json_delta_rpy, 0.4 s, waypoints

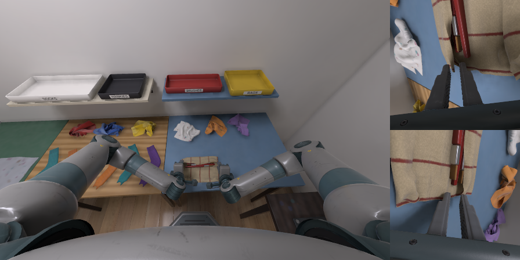R 459 -151 29, 74 0 -67, 67 0 74, 18. L 472 83 29, 74 0 -67, -67 0 -74, 17. Base. Head 0 52. Camera 131 -1 807, 62 0 -79, 0 -100 0

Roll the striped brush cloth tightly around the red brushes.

{"right": {"position": {"x": -8.0, "y": -10.1, "z": 8.0}, "rotation": {"roll": 0.0, "pitch": 2.2, "yaw": 0.0}, "grip": 0.21}, "left": {"position": {"x": -13.1, "y": 2.6, "z": 5.8}, "rotation": {"roll": 0.0, "pitch": 2.2, "yaw": 0.0}, "grip": 0.20}, "base": {"forward": 0.2, "left": 0.5, "turn_left": 0.0}, "head": {"pan": 0.0, "tilt": -0.1}}
